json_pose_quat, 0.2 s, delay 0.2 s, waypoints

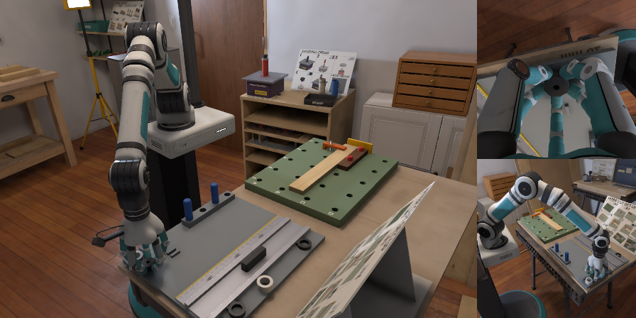R 492 -413 894, 0 0 -100, -46 89 0, 28, tips 0 -23 146, 21 -8 146, 13 18 146, -12 17 146, -21 -6 146. Base. Camera 1155 -700 1523, -65 60 -46, 70 72 -5
{"arm": {"position": [0.492, -0.413, 0.894], "rotation": [0.000, -0.235, 0.972, 0.001], "gripper": 0.028, "thumb": [0.000, -0.023, 0.146], "index": [0.021, -0.008, 0.146], "middle": [0.013, 0.018, 0.146], "ring": [-0.012, 0.017, 0.146], "little": [-0.021, -0.006, 0.146]}, "base": [0.000, 0.000, 0.000]}

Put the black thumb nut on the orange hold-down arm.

{"arm": {"position": [0.492, -0.413, 0.908], "gripper": 0.013, "thumb": [0.000, 0.004, 0.128], "index": [-0.015, 0.005, 0.117], "middle": [-0.009, -0.012, 0.118], "ring": [0.010, -0.014, 0.117], "little": [0.015, 0.004, 0.118]}}
